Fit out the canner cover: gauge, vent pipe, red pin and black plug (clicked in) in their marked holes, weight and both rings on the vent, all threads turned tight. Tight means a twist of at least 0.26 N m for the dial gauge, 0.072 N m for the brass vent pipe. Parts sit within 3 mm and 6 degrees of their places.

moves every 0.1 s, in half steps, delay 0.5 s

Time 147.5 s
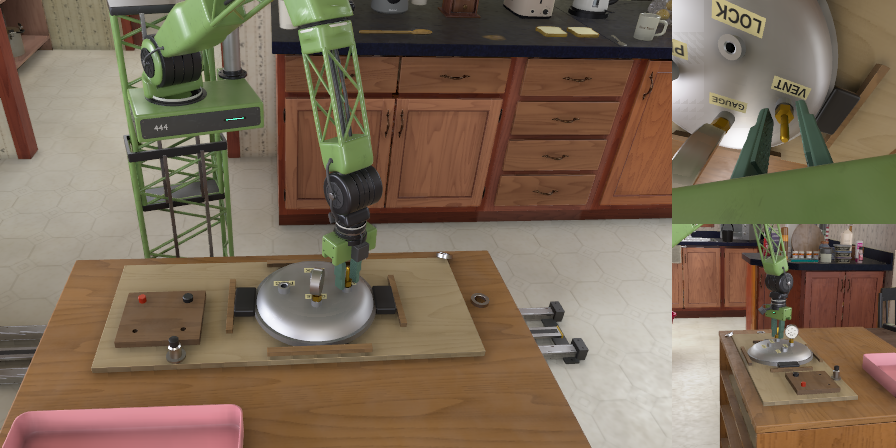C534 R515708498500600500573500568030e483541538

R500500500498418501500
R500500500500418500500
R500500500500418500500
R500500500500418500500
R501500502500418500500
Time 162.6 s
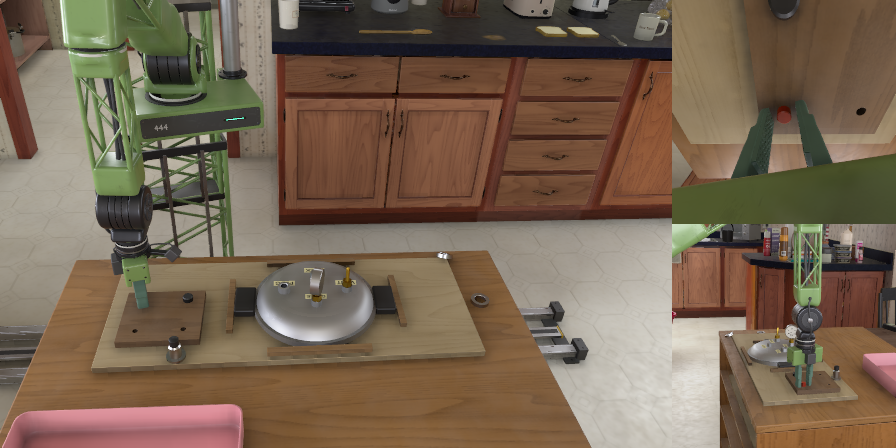C534 R405718490500600500535500406029e403540506

hold
hold
R500494500
R502486499
R507468502500498500500
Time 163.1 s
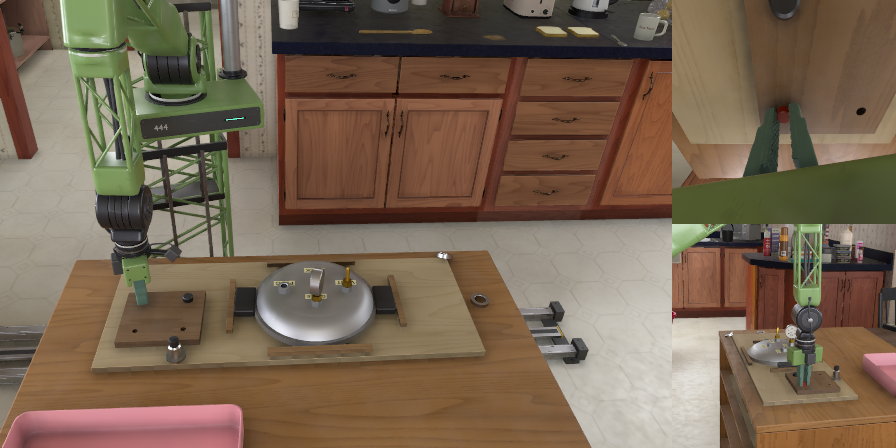C534 R405718490500600500535500406014e403540506

R518450505
R545438509500492500500
R573438513500488500500
R597446517500484500500
R609456521502482499500
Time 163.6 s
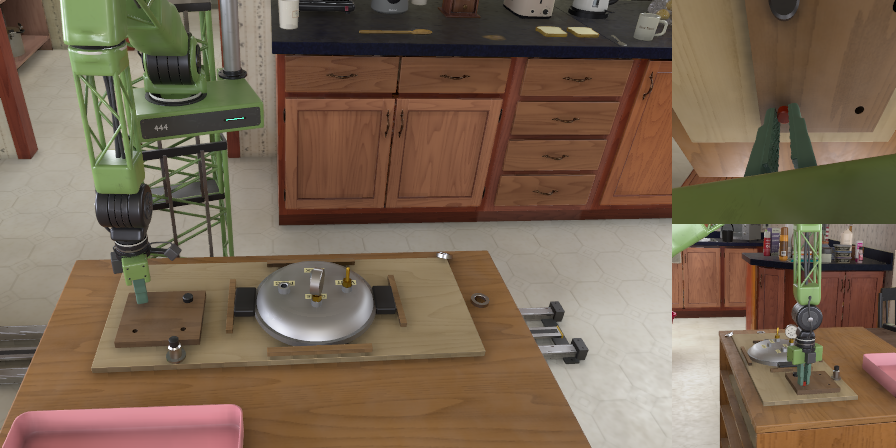C534 R405717490500600500535500406013e403539507

R615474521502482499500
R617488521500482500500
R615498521500482500500
R616500523500482500500
R615500521500480500500
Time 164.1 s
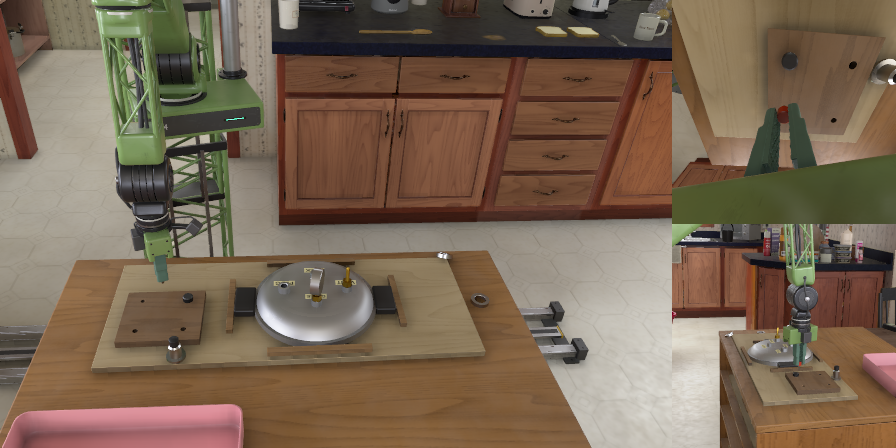C534 R419702493500600499543499409013e415526518

R615500521499480498500
R615500521499482498500
R615500521500482500500
R616500523500482500500
R611500521499482498500
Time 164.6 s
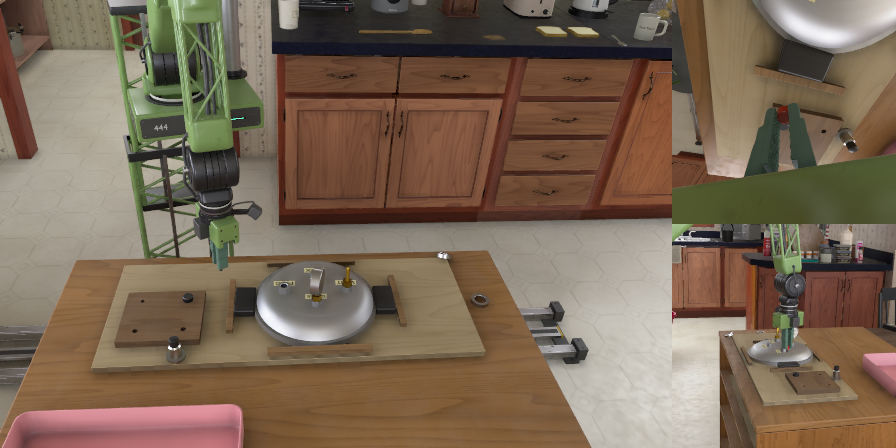C534 R450699499500600500557500418013e439524527

R593504518501484498500
R573508513502488499500
R545510509500492500500
R520508504
R504504501
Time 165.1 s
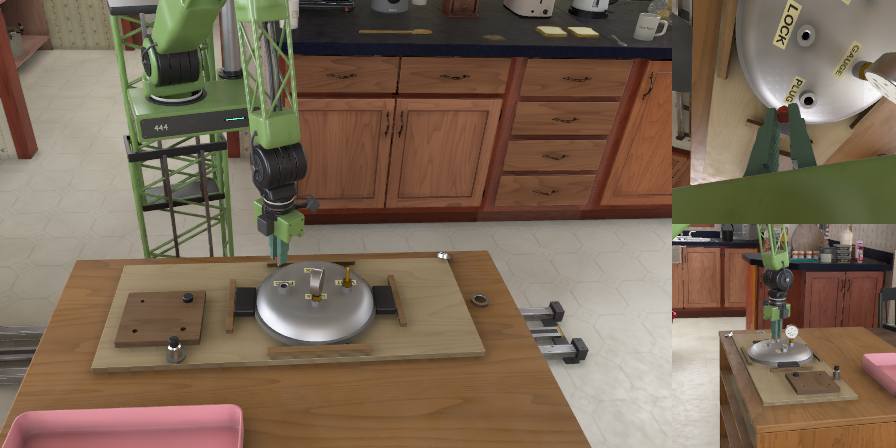C534 R483699506500600500572500430013e465526538

hold
hold
hold
R502502499
R502508501
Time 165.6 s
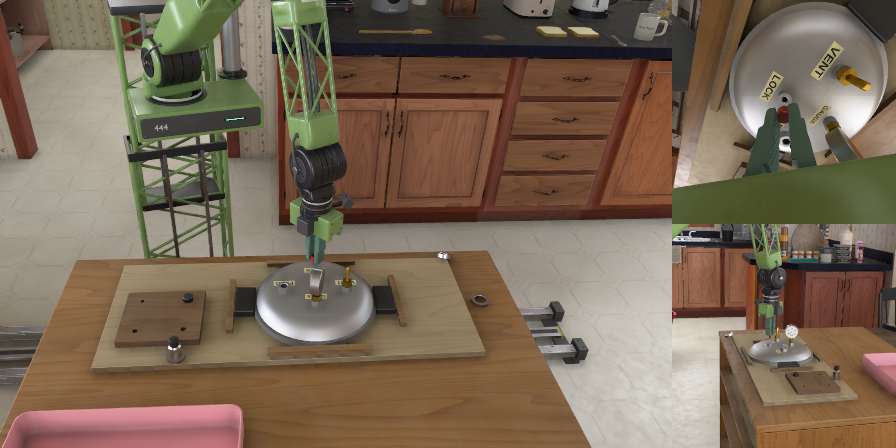C534 R497701508500600500577500436013e473529541

R501516502
R500522500
R500524500
R500524500
R500522500
R500518500
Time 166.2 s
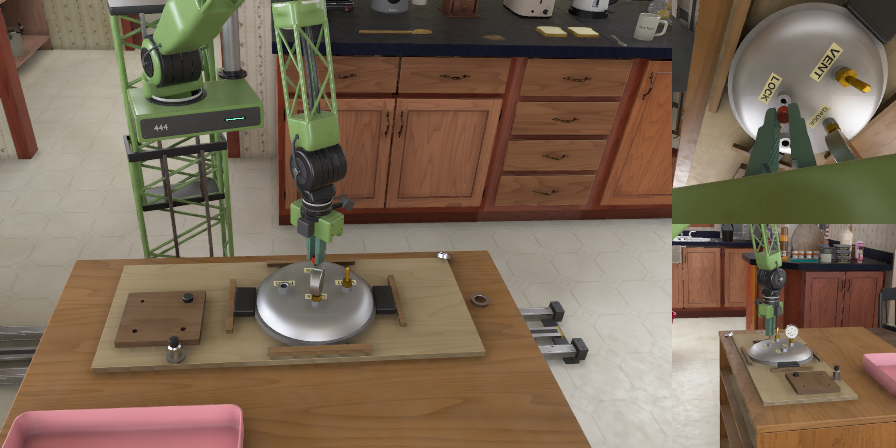C534 R497701508500600500577500436013e473530540

hold
hold
hold
hold
hold
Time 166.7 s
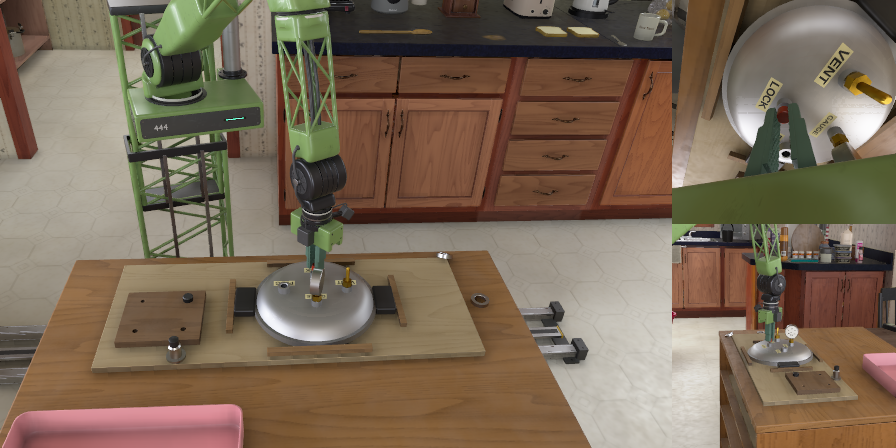C534 R497707508500600500577500436013e476534538

R500502500500500500513
hold
hold
hold
hold
hold
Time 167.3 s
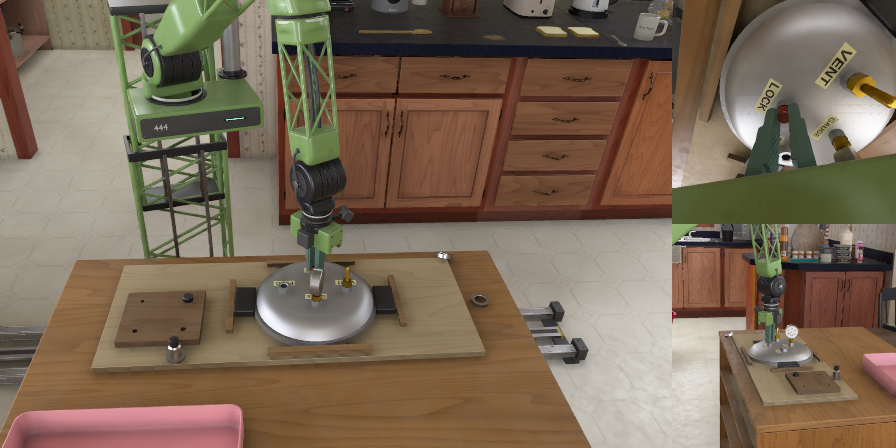C534 R497708508500600500577500436013e476535537

R500486500
R496470499
R478460496
R457464490500500500507
R428478482
R405492477
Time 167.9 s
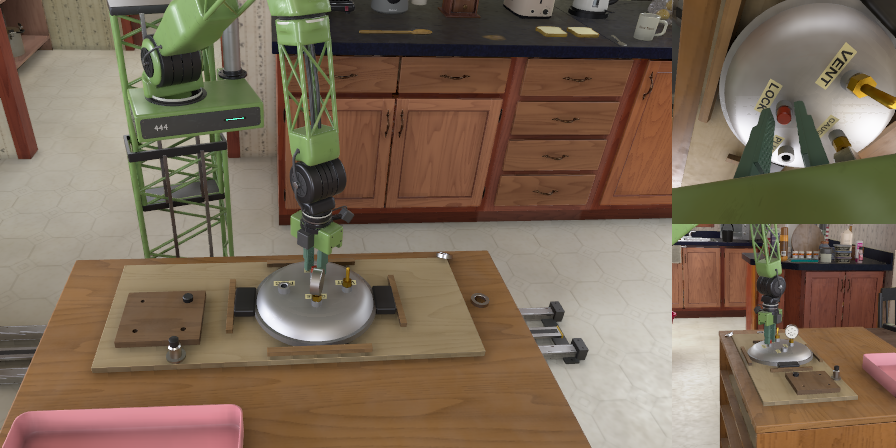C534 R497709508500600500577500436026e476535537

R390498475
R386500476
R386502474
R386506474
R386514474
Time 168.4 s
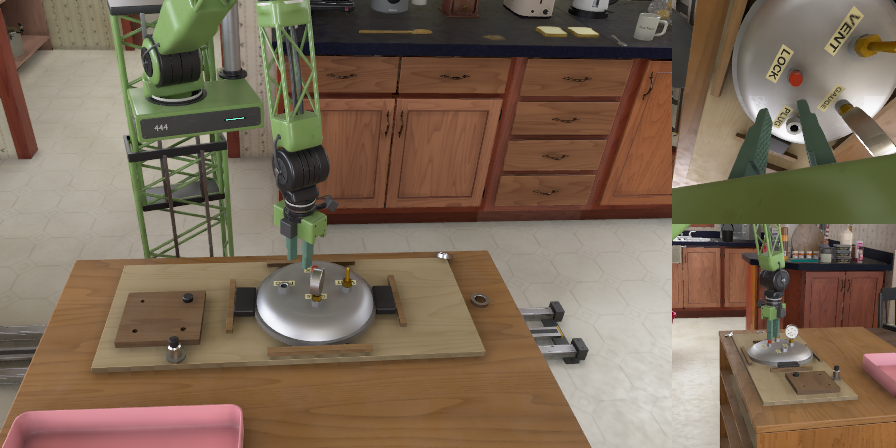C534 R483701505500600500577500436033e464527536

R386524474
R390536475
R399542476
R423536481
R448526488
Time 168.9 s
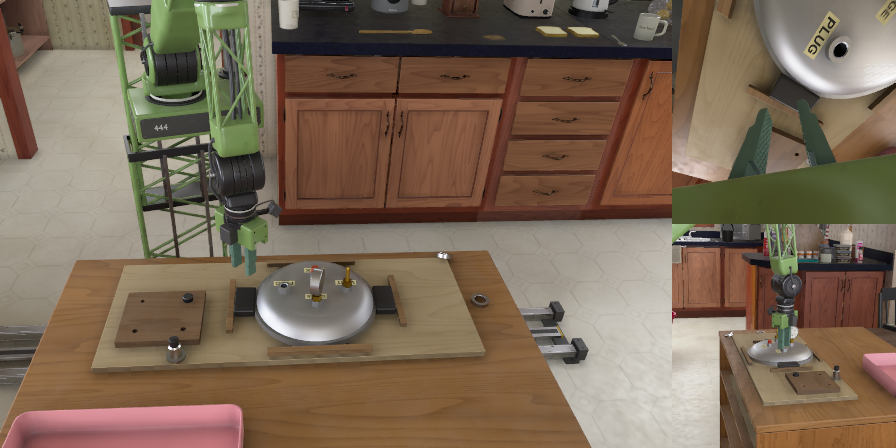C534 R456701499500600500577500436033e446526527

R475512495
R491504498
hold
hold
hold
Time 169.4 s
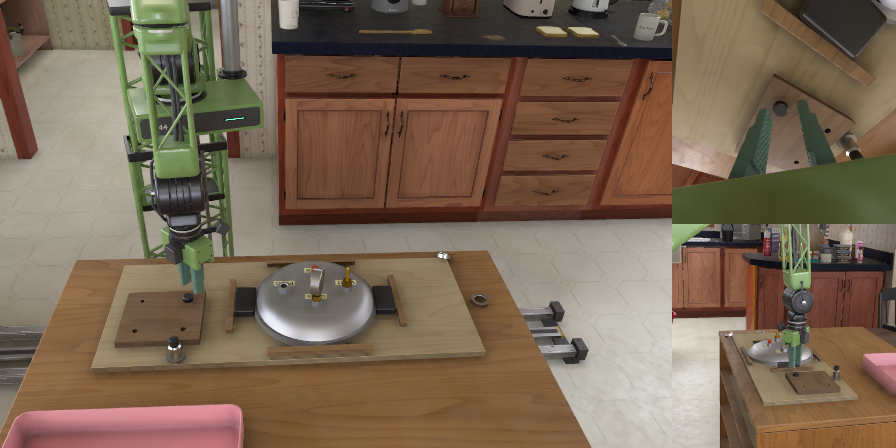C534 R430711492500600500577500436033e424534514

R500506500
R500514500
R500526500
R502534501
R502526499
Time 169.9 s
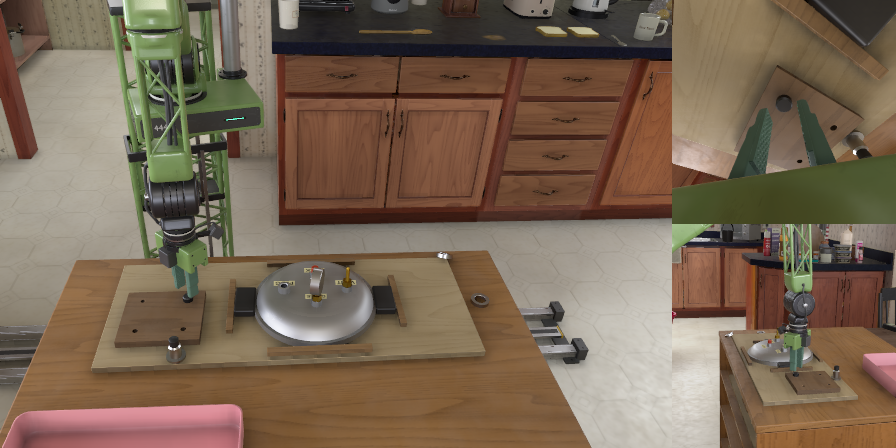C534 R428712492500600500577500436033e424535513

R500512500
hold
hold
R500500500500500500467
R500500500
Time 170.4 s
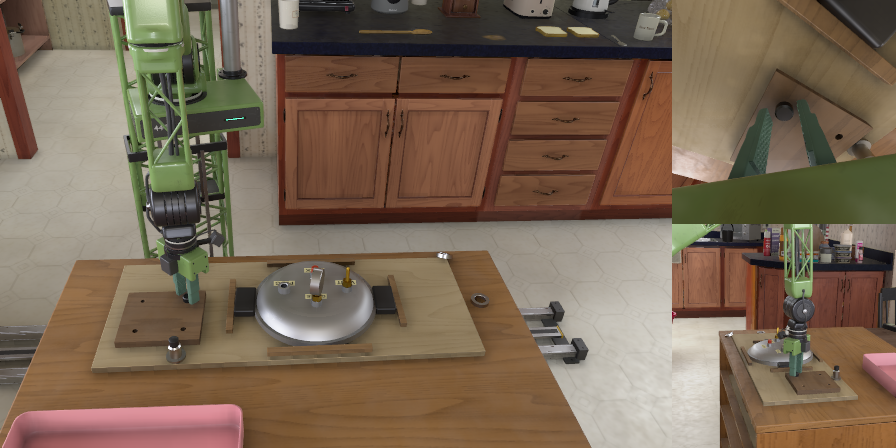C534 R429717492500600500577500436033e424539510

hold
hold
hold
hold
hold
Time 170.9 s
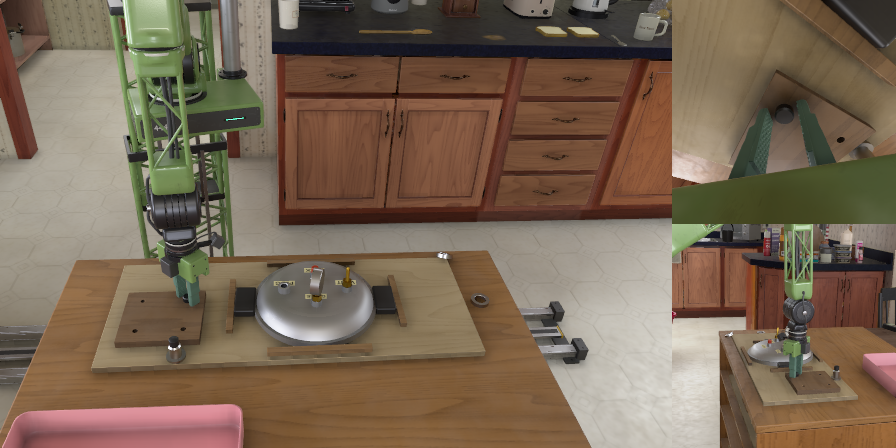C534 R429718492500600500577500436029e425540510

hold
R500494500
R502484499
R506466500500504500500
R517452501500510500500
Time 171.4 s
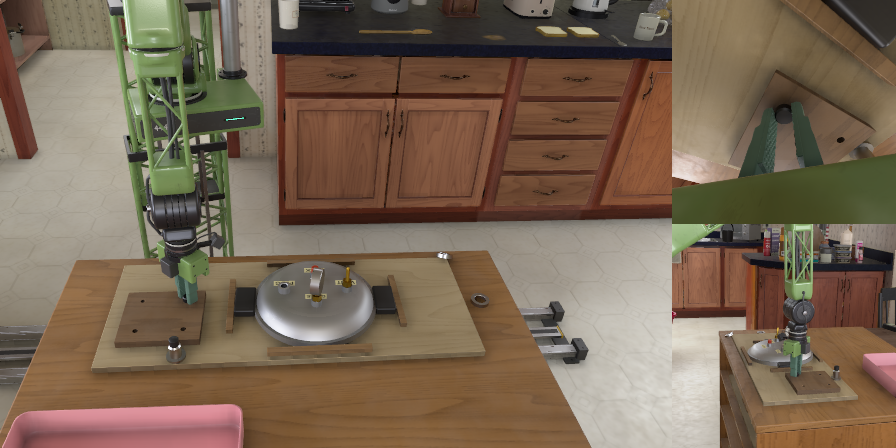C534 R429718492500600500577500436020e425540510

R547440503500522500500
R575440505502534499500
R598450506502546499500
R611466506500554500500
R617482506500556500500
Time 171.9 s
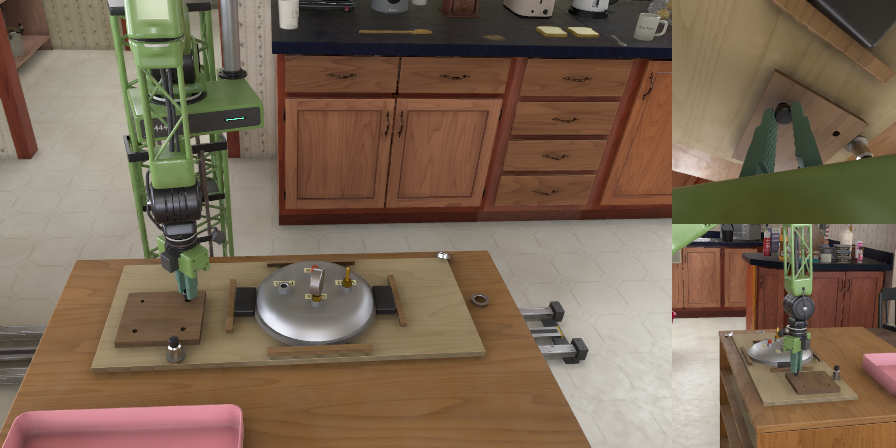C534 R429713492500600500576500435019e425537512

R617494508500556500500
R613500507500554500500
R606502505499550498500
R581500505499540498500
R553500503500526500500
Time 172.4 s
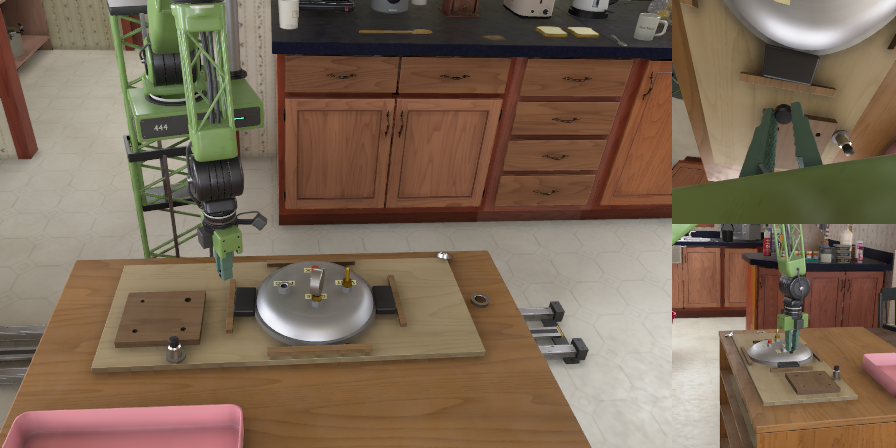C534 R452701494500600500546500411019e438527524

R527500500500514500500
R510500499
hold
hold
R500500500
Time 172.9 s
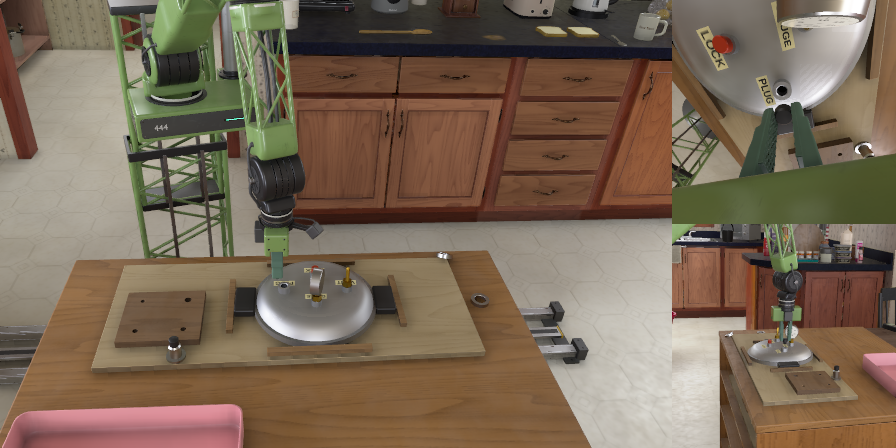C534 R478700496500600500505500400019e458529531

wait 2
R502504499
R502512501
R502522501
R500530500
R499536498
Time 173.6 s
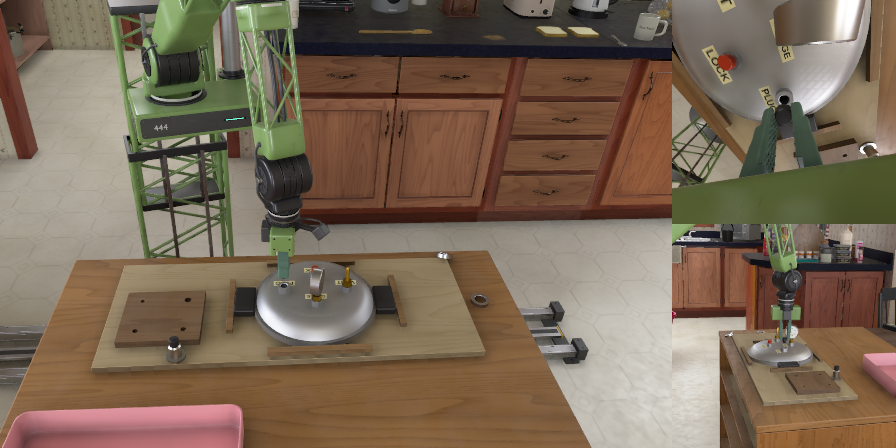C534 R481700496500600500501500400019e460529532

R500538500
R500534500
R500528500
R500530500500500500500
R500532500
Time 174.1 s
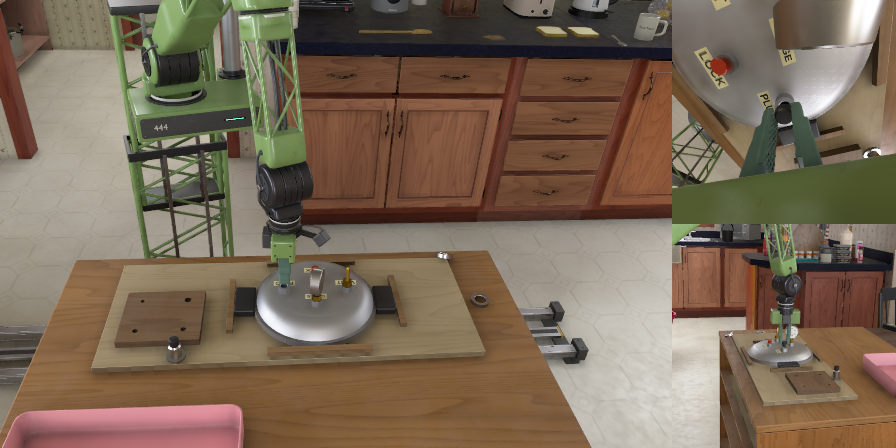C534 R481707496500600500501500400019e462534529

hold
hold
R500520500
R500508500
R500502500
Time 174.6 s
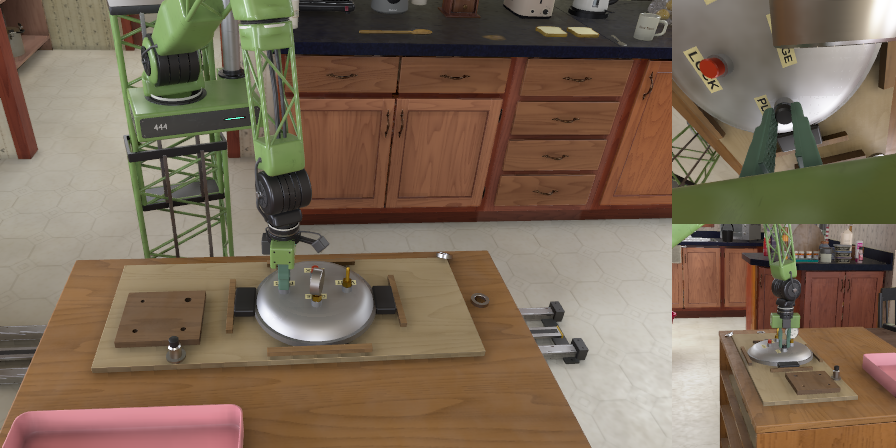C534 R481708496501600500501500400019e462536528

R500496500
R500494500
hold
hold
R500494500500500500512
hold
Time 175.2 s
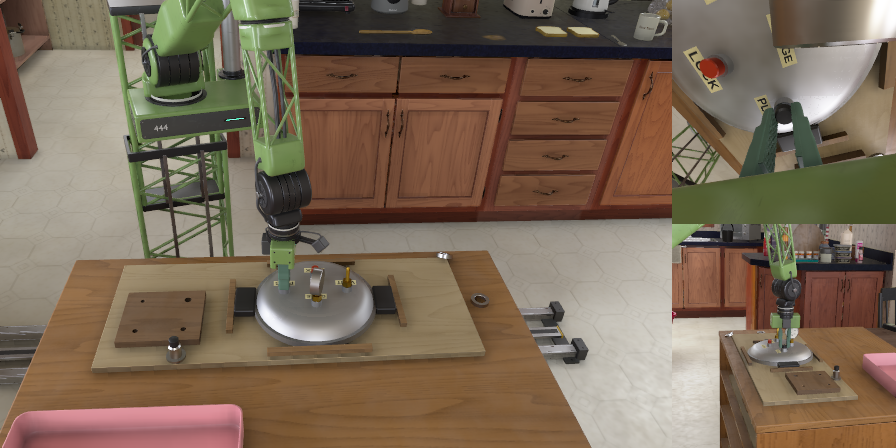C534 R481708496500600500501500400019e462536528

hold
hold
hold
hold
hold
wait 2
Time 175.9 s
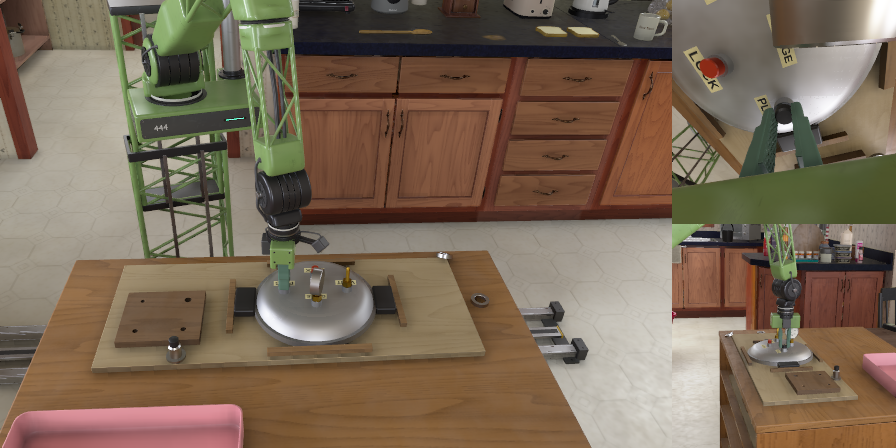C534 R481708496501600500501500400020e462535528

hold
R500488500
R497472497500496500500
R481462485500484500500
R462462470500468500506
R445478456500452500500
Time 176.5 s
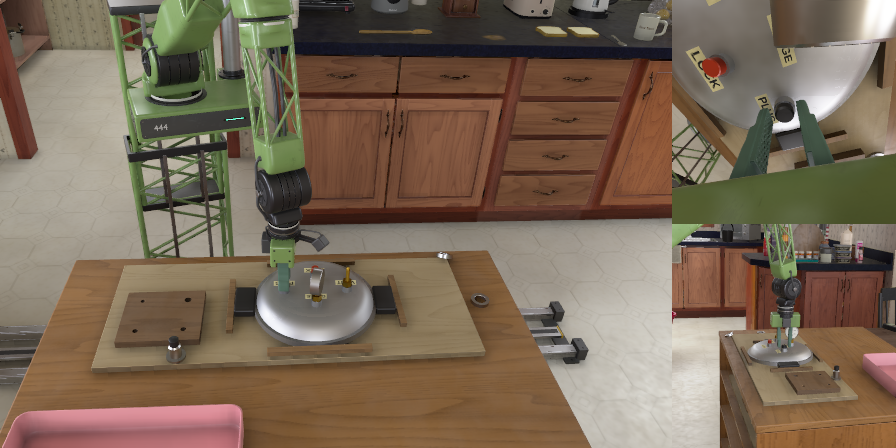C534 R481708496500600500501500400031e462535528

R434492447500442500500
R428500442500438500500
R428500440500436500500
R429500444498436501500
R428502442498436501500
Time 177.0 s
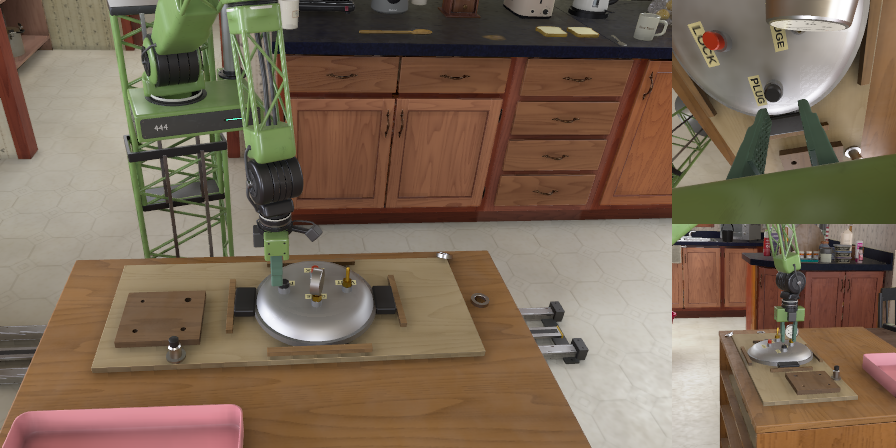C534 R476700491501600500517500402038e457530530

R426500443500436500500
R426502443500436500500
R428508442500436500500
R430514442498436501500
R433522445498440501500
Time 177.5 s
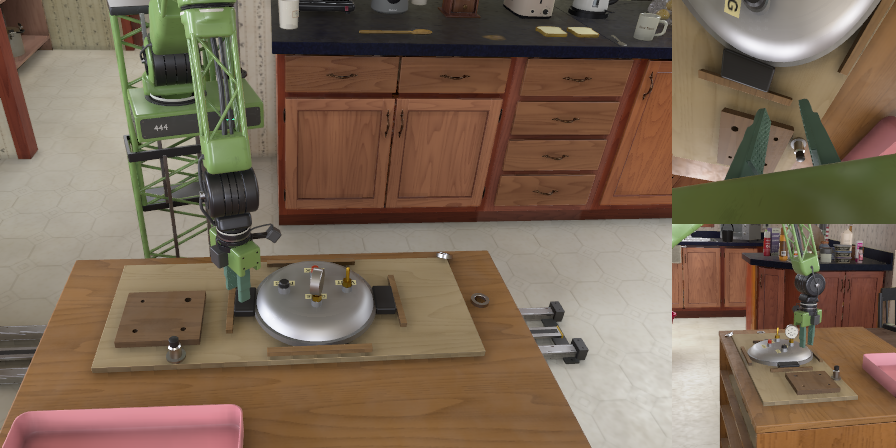C534 R457700476501600500568500427037e441531522

R440528453498446501500
R459524469501462502500
R478512482501480502500
hold
hold
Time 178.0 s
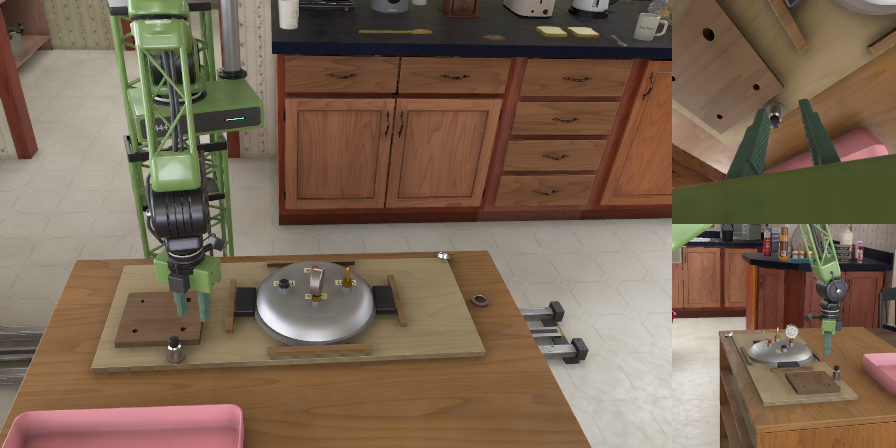C534 R438702461501600500597499477037e426535514

hold
hold
hold
R500506500
R500514500
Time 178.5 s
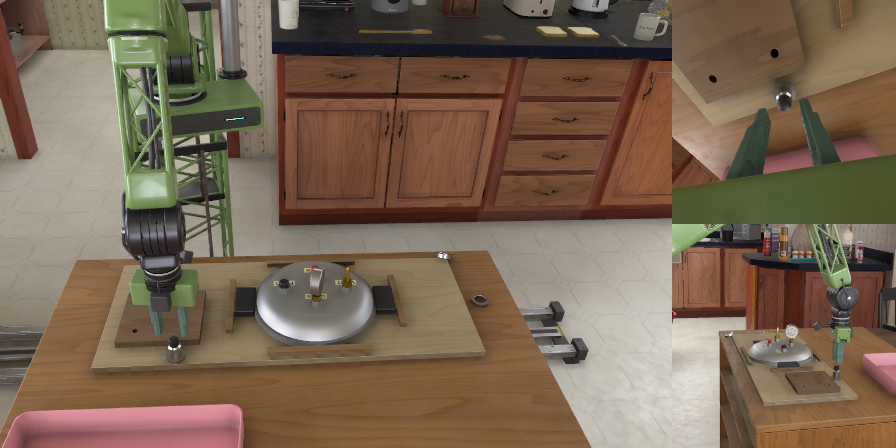C534 R430706455500600501600500501037e420541508

R500532500
R499546498
R499554498
R500552500
R500536500
R500520500
hold
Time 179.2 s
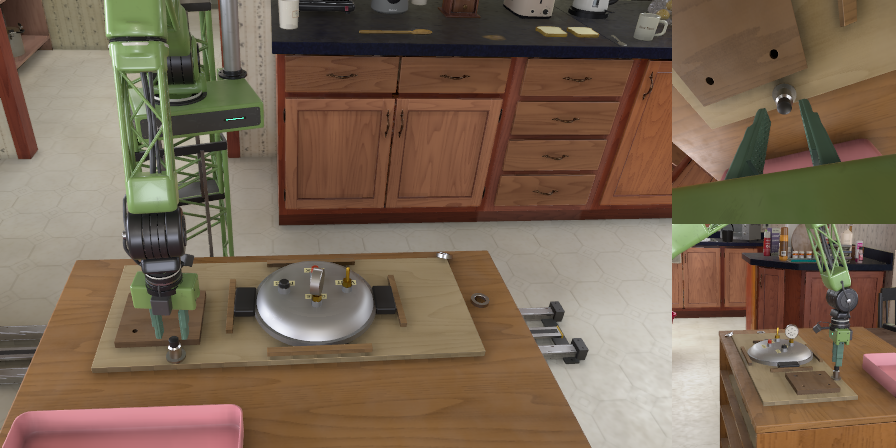C534 R430709455500600501600500500037e420543507

hold
R500500500498500499463
hold
R500500500500500500500
hold
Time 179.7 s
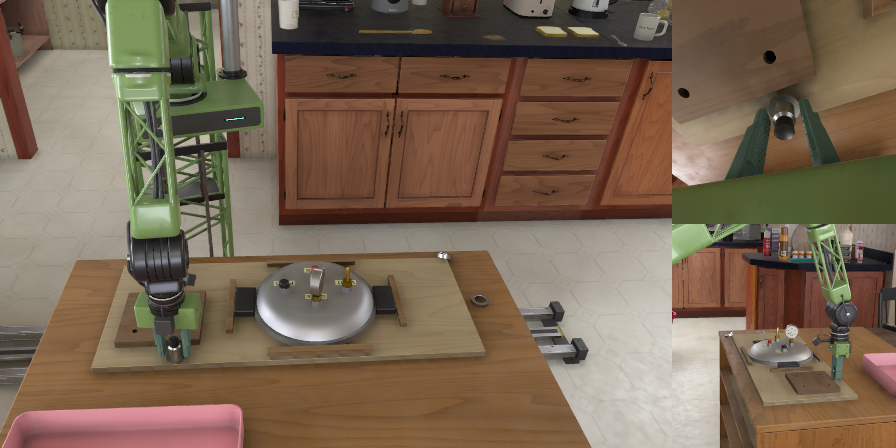C534 R430720455500600501600500500037e421552502

hold
hold
hold
hold
R502492499
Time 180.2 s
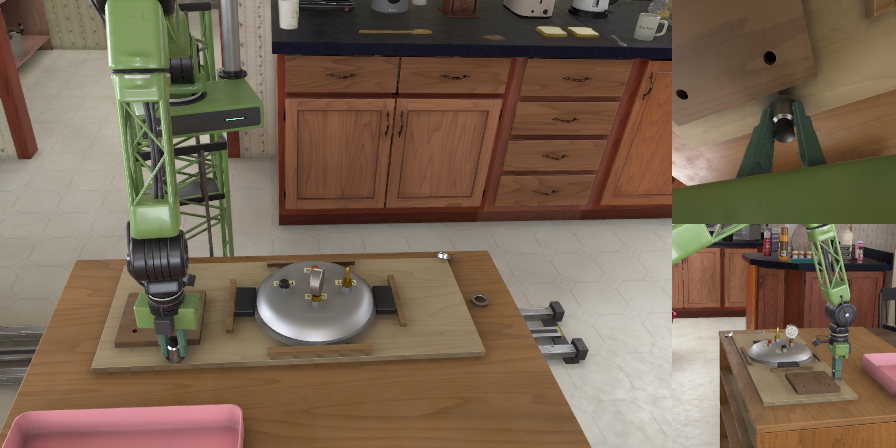C534 R430720455500600500600500500023e421552502

R505484503
R520464511
R539446519
R567434534
R587430545
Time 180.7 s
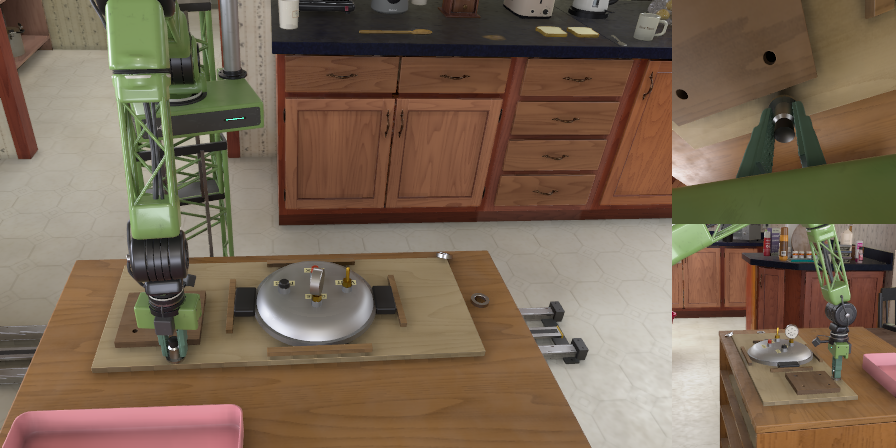C534 R430720455500600500600500500023e421552502

R599430551
R604430554
R604432554
R606432552
R604436552
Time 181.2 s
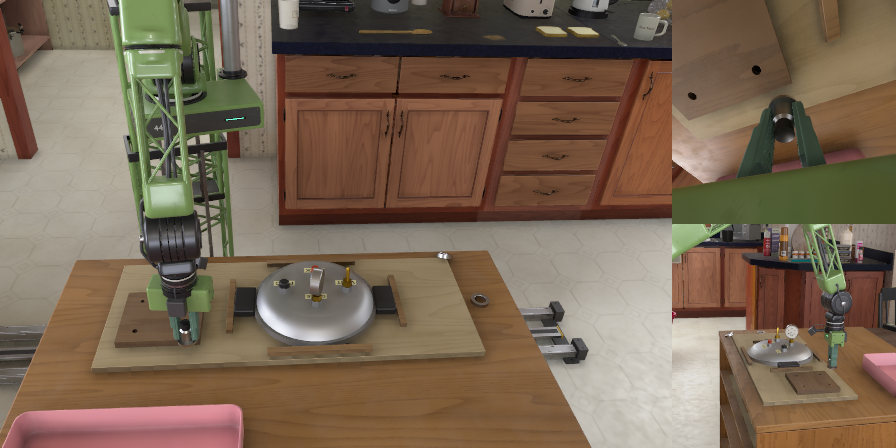C534 R438710459500600500600500500023e426543508

R604442554
R604462554
R606480553
R606492552
R604496552
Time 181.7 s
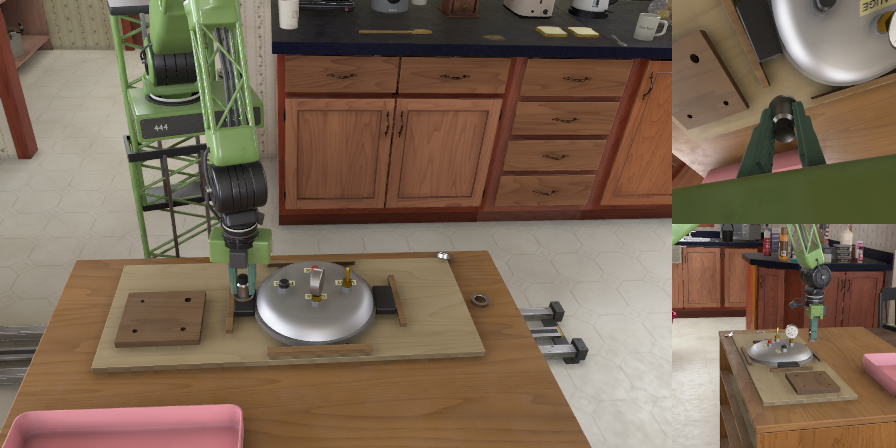C534 R465691473500600500600500500023e444527525

R599502551
R594510547
R571526535
R544540522
R520536511
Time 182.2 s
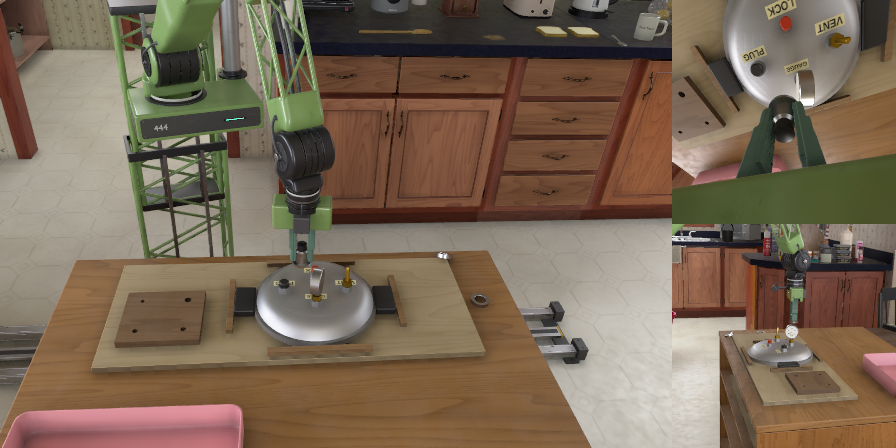C534 R493682487500600500600500500023e461521540

R507522504
hold
R499504498
hold
hold
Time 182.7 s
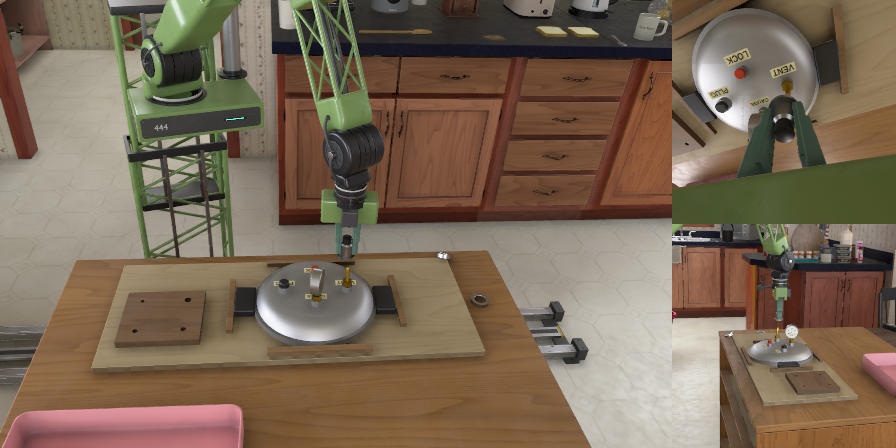C534 R514687498500600500600500500023e476526546

R498502501
R498506501
R500514500
R500520500
R500524500
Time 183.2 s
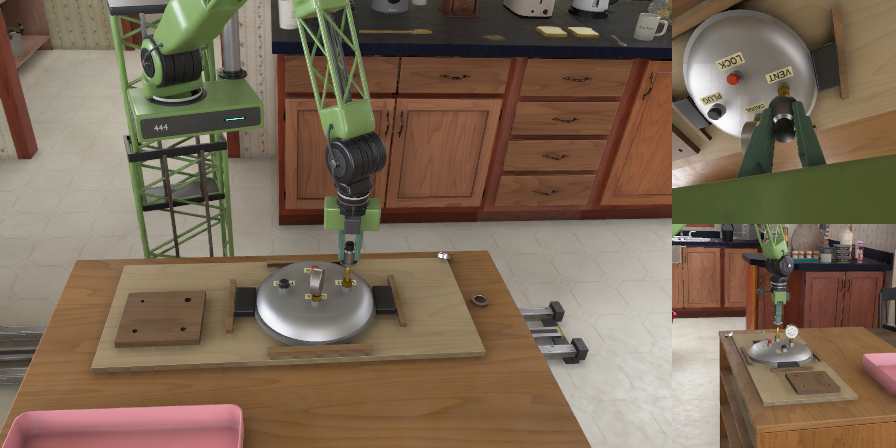C534 R515690498500600500600500500023e477528545

R500524500
R500526500
R500526500
R500522500
R500514500
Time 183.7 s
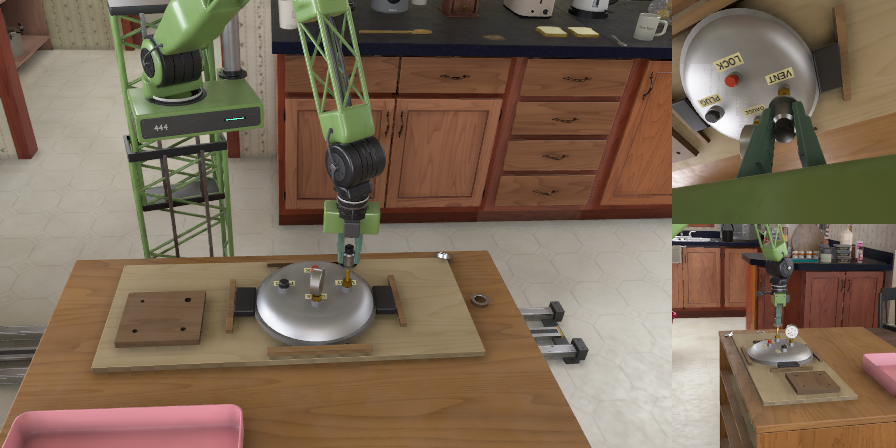C534 R515693498500600500600500500023e478530544

R500508500
hold
hold
R500502500500500500513
hold
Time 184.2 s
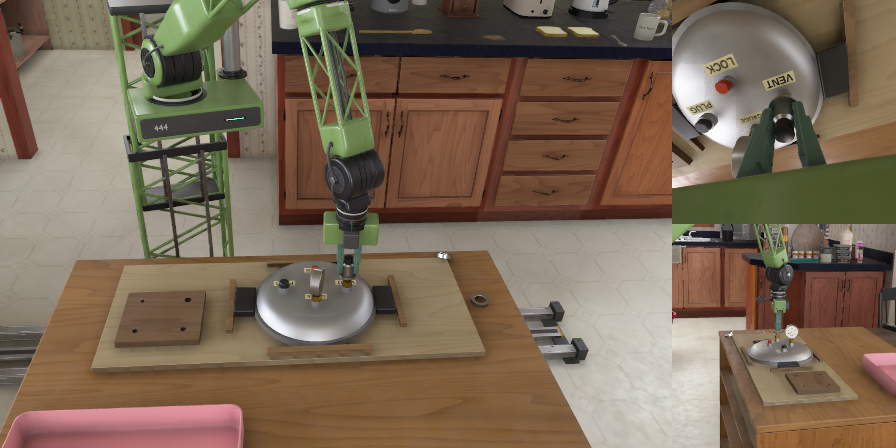C534 R515700498500600500600500500023e480535541

hold
hold
hold
hold
R500486500
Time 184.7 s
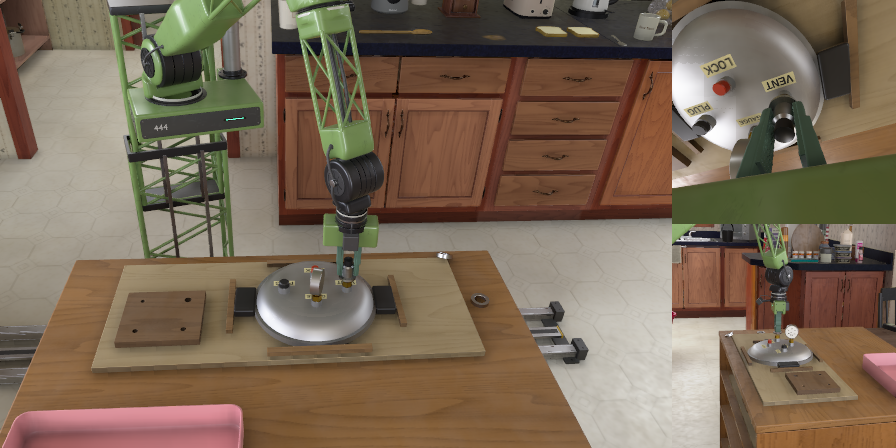C534 R515701498500600500600500500027e481535541

R500470500
R501442502
R500424500
R498432501
R498458501
R502486499
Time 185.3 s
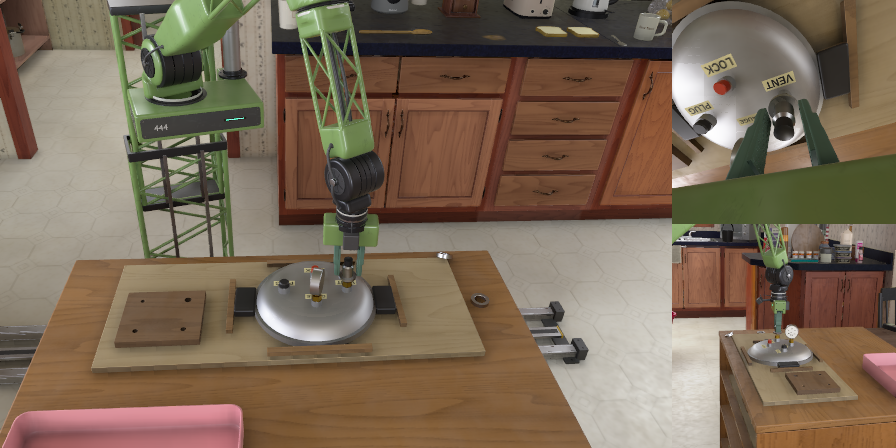C534 R515699498500600500600500500036e480535541

hold
R500500500
hold
B500501501
B501502508
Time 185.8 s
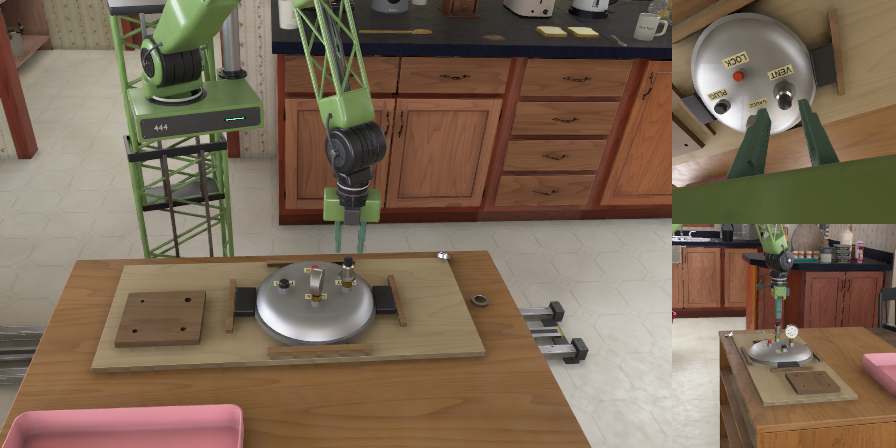C534 R515685498500600500600500500036e475525547

B502504521
B502507537
B503510551
B504512562
B505513569
B507514573
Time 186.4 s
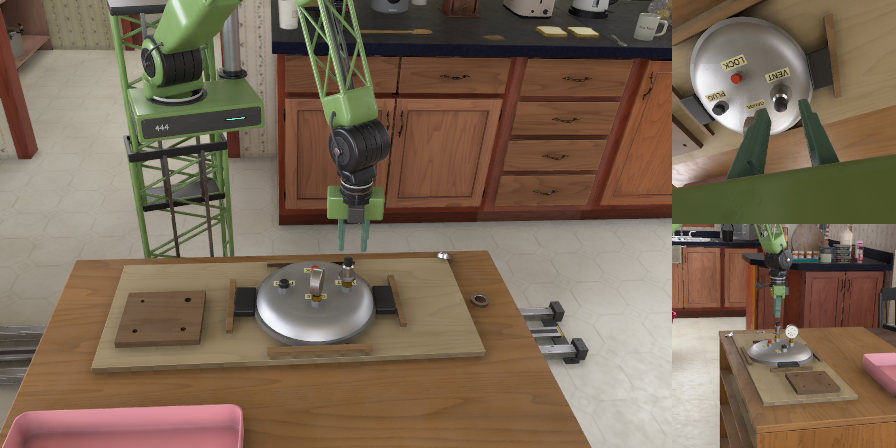C534 R518685500500600500600500502036e477524548

B507513573
B507512568
B507510561
B506508550
B504506537
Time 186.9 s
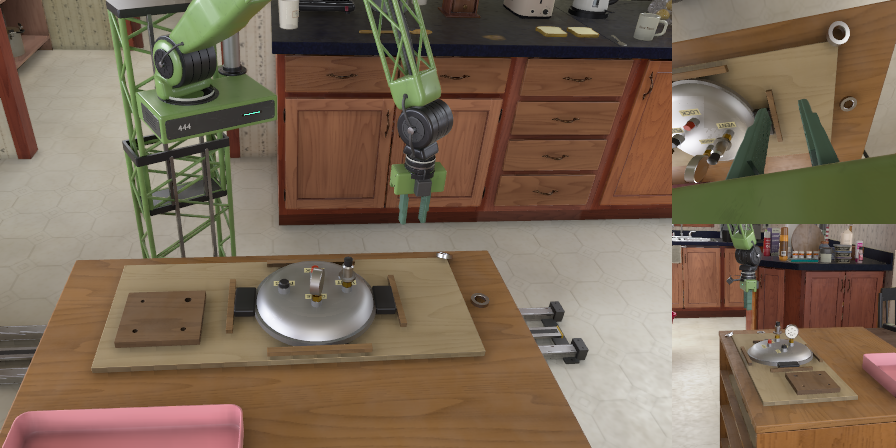C534 R556685532500600500597500523036e503524568

B503503522
hold
hold
hold
hold
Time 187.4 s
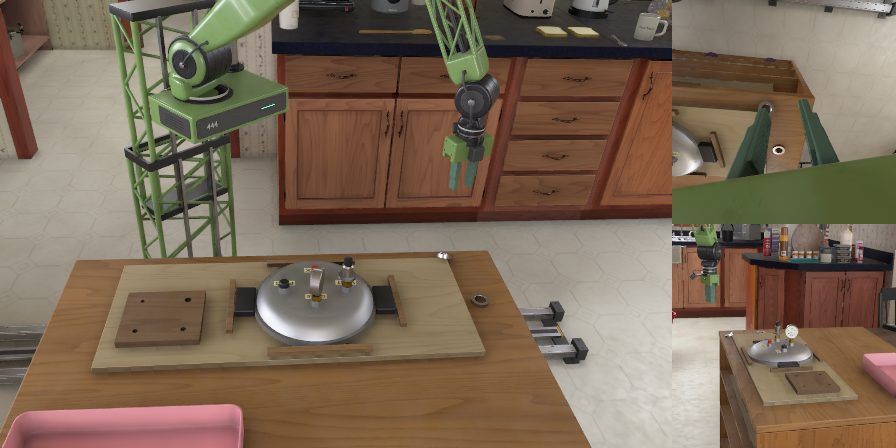C534 R588685573500600500590500544036e530524598

hold
R498502494496504501519
R494504487492508502500
R489516476486518502500
R485526465482526501500
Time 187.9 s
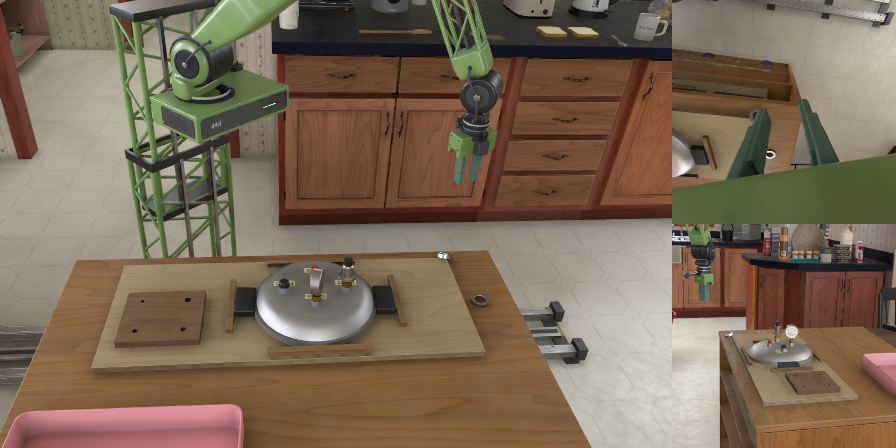C534 R591685577500600500589500546036e533524603

R483532459478528503500
R483536457478530503500
R483540457479530500500
R483544457480530498500
R481544458480532498500
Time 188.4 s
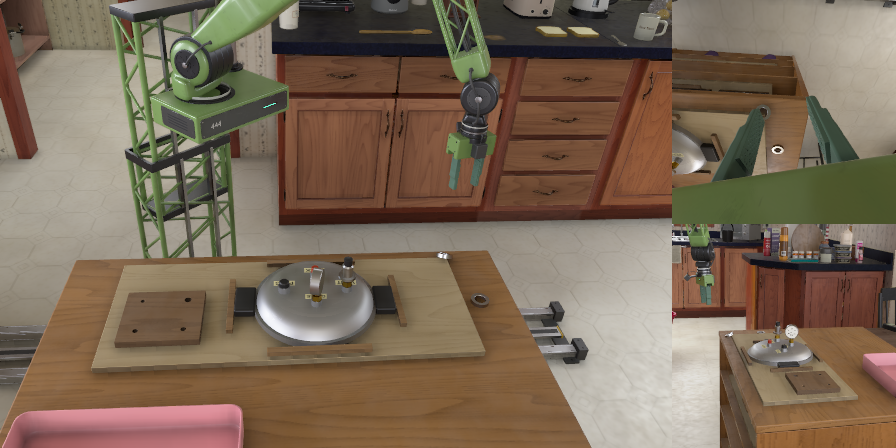C534 R589687574499600493593504537055e534525603

R481544460478530496500
R484544461478528496500
R483544463477526494500
R485546463477526494500
R486552469480522496500
